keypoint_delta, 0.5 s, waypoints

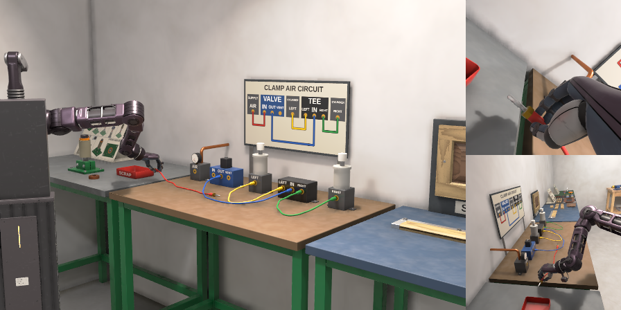R -367 495 2587, 29 93 24, 77 -37 52, 8, tips 14 32 103, 18 53 105, 3 51 105, -10 50 103, -23 49 91. Base. Camera 549, 0 16 99, 100 0 0

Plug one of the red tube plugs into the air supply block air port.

R499500501507497504495503497t500512495i499491497m500497499r500499499l500502500
